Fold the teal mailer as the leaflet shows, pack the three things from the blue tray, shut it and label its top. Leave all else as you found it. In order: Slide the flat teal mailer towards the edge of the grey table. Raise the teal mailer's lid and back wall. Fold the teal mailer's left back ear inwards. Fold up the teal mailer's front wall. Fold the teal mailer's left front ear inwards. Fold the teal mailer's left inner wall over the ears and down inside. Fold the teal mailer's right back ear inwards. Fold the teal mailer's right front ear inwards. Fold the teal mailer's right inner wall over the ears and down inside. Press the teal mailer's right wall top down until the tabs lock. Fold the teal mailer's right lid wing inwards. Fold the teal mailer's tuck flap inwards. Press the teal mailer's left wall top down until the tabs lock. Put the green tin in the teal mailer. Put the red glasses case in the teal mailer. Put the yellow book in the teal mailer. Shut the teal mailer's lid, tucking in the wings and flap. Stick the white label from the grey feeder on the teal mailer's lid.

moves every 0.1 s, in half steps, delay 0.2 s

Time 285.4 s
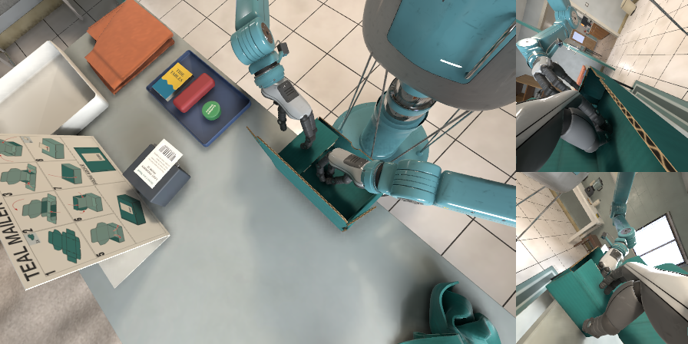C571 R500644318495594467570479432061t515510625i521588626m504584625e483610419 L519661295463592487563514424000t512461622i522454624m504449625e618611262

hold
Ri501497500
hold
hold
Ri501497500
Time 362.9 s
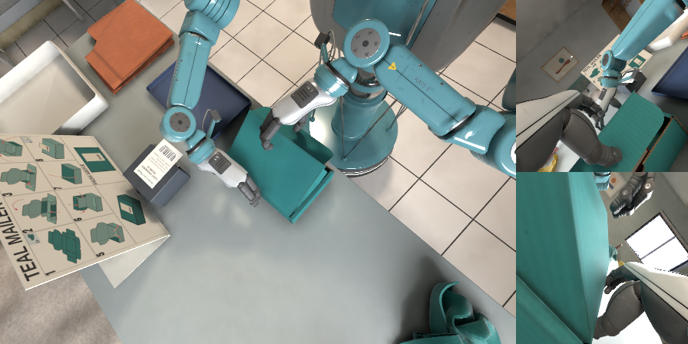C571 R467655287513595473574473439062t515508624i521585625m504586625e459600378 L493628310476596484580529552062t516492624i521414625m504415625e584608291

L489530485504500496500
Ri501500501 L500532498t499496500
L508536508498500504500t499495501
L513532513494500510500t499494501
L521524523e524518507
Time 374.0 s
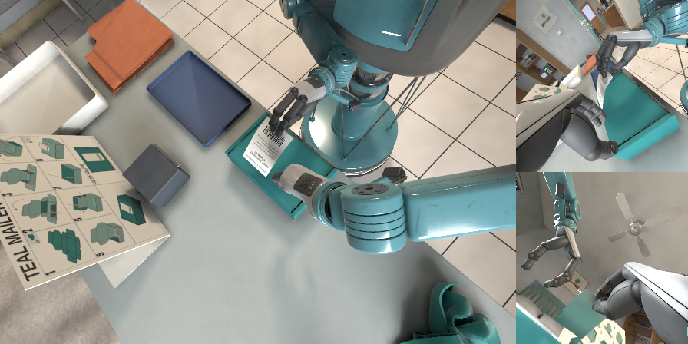C571 R492625312434534433476406476000t515542623i521552625m505554624e505639420 L501630279496600499579503438040t515481624i521425625m504426625e589581277

hold
R500516498
R500530498
R502534498502502500500
R502530500502502498500 L496500506
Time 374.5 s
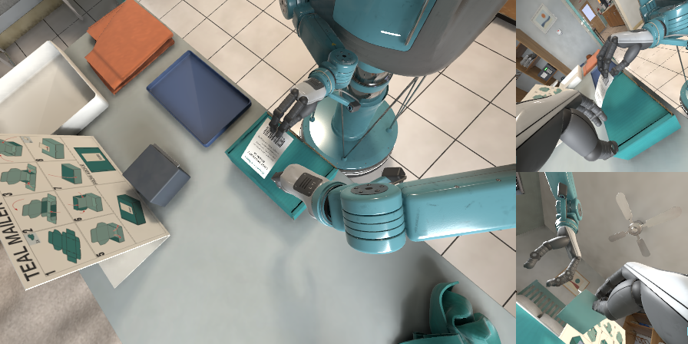C571 R492628312434534433476406476000t515542623i521552625m505554624e505639420 L501630279496600499579503438040t515481624i521425625m504426625e589581277

R506526504504502496500 L474502537
R508524506504500494500 L449506570
R508524508506500494500 L436508589500502500500e447502514
R508522508506500494500 L436510589e445500516
R508522508506500494500 L447518576e451506518
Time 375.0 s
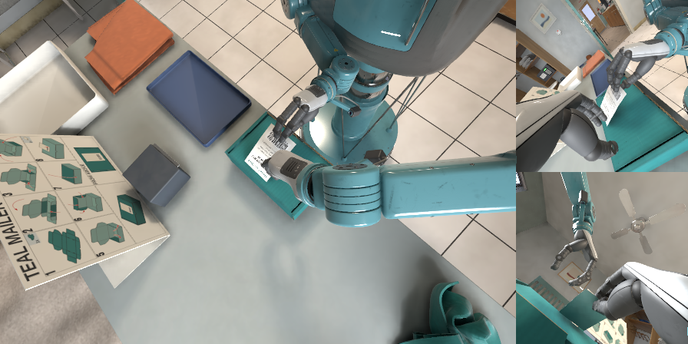C571 R493635313435538434473407473000t515542623i521552625m505554624e506639420 L494631288496600499579502438040t515481624i521425625m504426625e585582278

R508520508504500494500 L459530558
R506514506 L477540533
L491546512
L500548500
L502546500
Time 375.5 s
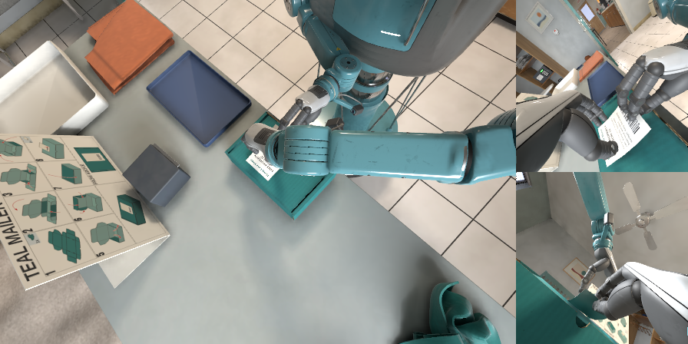C571 R495640315436543436470410470000t515542623i521552625m505554624e508640422 L484638304496600499578502438040t515481624i521425625m504426625e574584283

L500528500
R498498500500500500500t501512496
L504518500t501499501
R500498500i499493497
Lt502500501
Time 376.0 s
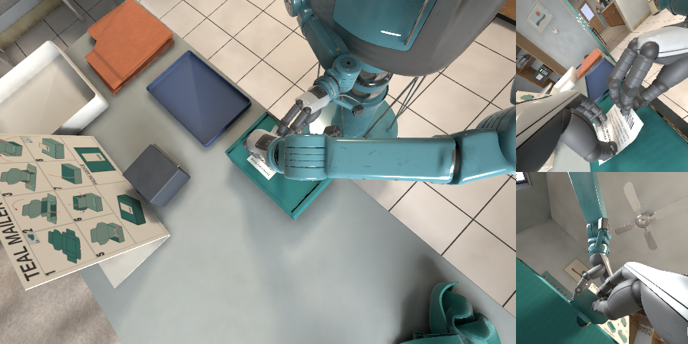C571 R495640314436543436469410470000t515541624i521552625m505554624e508639422 L483644304496600499578502438040t514481624i521426625m504426625e573588285

Rt500505498i500496499m500499500
Rt501500500i501500500m500499500 Lt503500501
Rt500499500i500501500m500501500
Rt500499500i500502500m500502500 Li501501500
Rt500499500i500503500m500503500 Lt504501501
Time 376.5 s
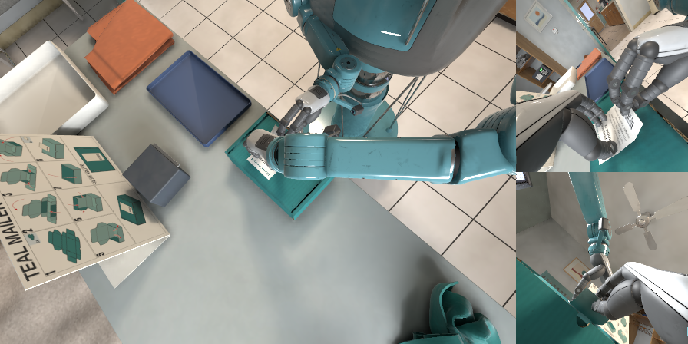C571 R495640314436543436469410470000t515540624i521553625m505554625e508639422 L483644304496600498578502438039t514480624i521425625m504426625e573588285

Rt500499499i500503500m500504500
Rt500498499i500504500
Li499500500
hold
Lt504501500
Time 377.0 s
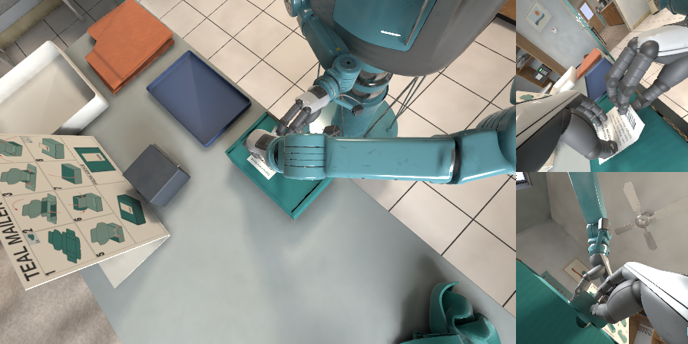C571 R495640314436543436470410470009t515534624i521557625m505558624e508639422 L483644304496600498578502438039t514480625i522426625m504426625e573588285

Rt501502499
Rt501503499
hold
Rt501504499 Lt504501501
Lt505501501
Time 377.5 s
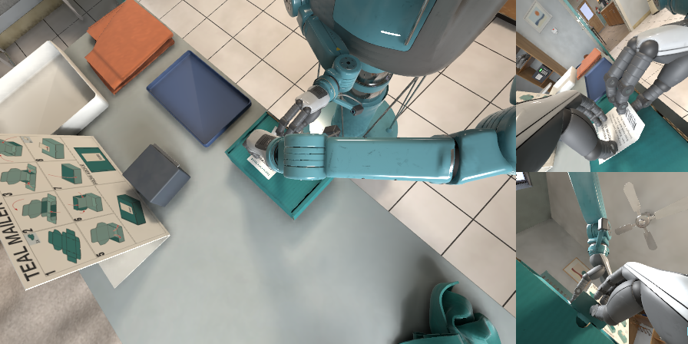C571 R495640314436543436470410470010t515533624i521558625m505559624e508640422 L483644304496600498578502438039t514480624i521426625m504426625e573588285

R502498502
R508496510500496500500t501504499 Lt505502501
R513494519500492500500
R517494525500490500500t500505498
R521494525500490500500 Lt502502500
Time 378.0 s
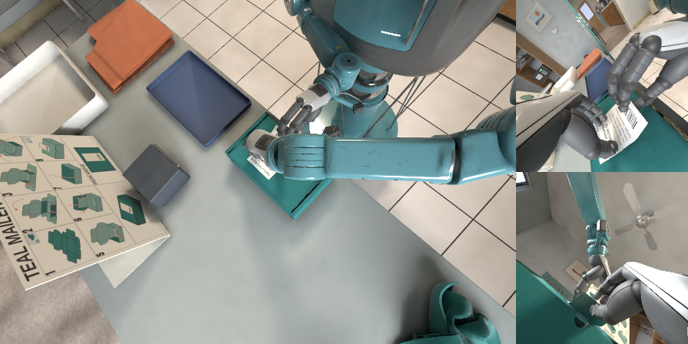C571 R496639316437543435470410469010t516534624i521558625m505559624e508640423 L483644303496600498578502438039t516480625i521426625m504426625e573588285

R519494525500490500500t499501500 Lt500502500
R509494526502492500500t499497501i500502500m500501500
R470490539504492498500t499495502m500502501 Lt499502500
R430484553506492494500 L504512500t498502500
R407482562506492494500 L506494502
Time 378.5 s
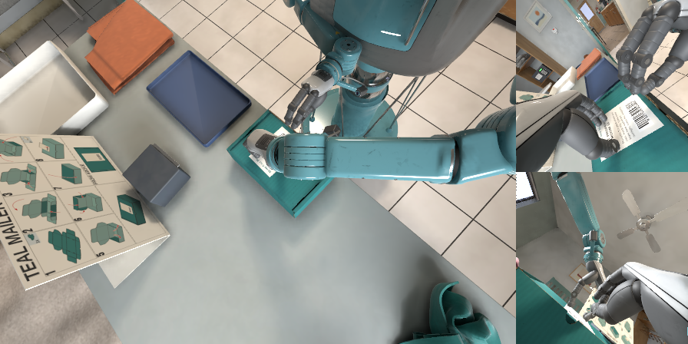C571 R499637323443544430473410466008t515536623i521559625m505559624e505639431 L483644304496600498578502438039t518480624i521426625m504426625e573588285

R405480562508494494500 L516476511t498503501
R405478562508494494500e413450574 L538474536t498501501e539484480
R407478564506494494500e407436572 L558492557t499499500e551490478
R405480564506494496500 L544520544
R411482558508494496500 L519536519
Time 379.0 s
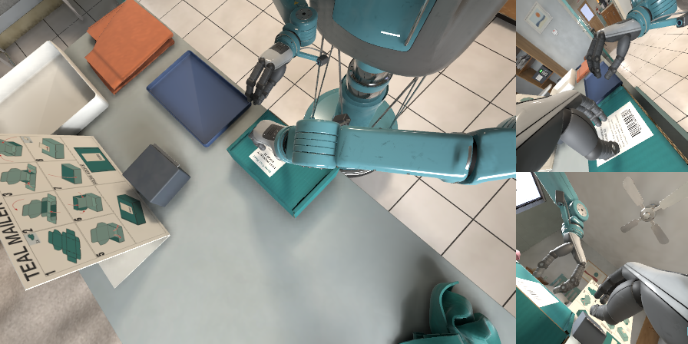C571 R476633339451552430470414458012t515533624i521560625m504560625e486631451 L489641309496600499578502438041t516483625i521426625m504426625e577586282

R444488536 L504528504
L500510500
L500492498
L494474492t500498500
L469472469t500499500
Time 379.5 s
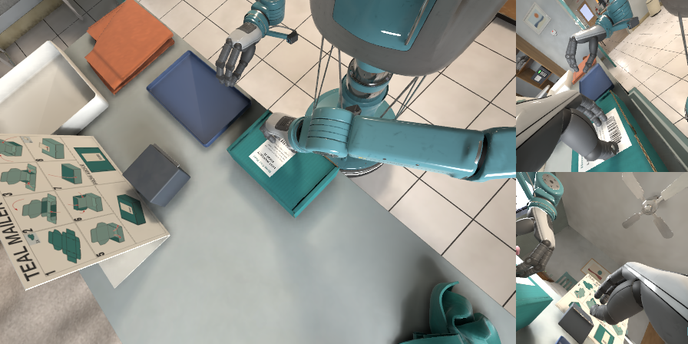C571 R462629349455555430470417453012t515533624i521560625m504560625e470615464 L493644313496600499578502438040t515481624i521426625m504426625e581588281

L444486446
L433500433
L439508437
L464522462
L487534485498500502500
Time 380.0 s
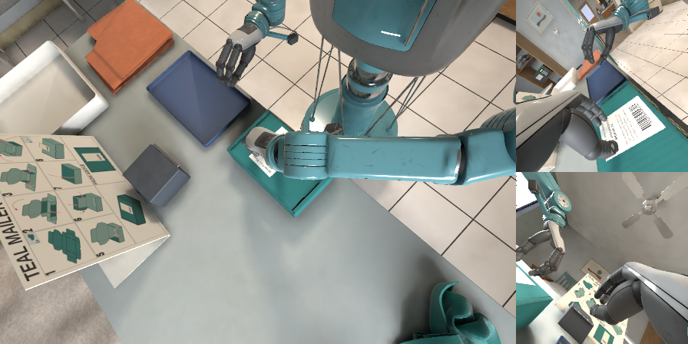C571 R462630349454555430470417453012t515533624i521560625m504560625e470616464 L482641302496600500578503438039t515481624i521426625m504426625e573586284

R500500500 L498526496
L502518498
hold
Lt498500500
hold
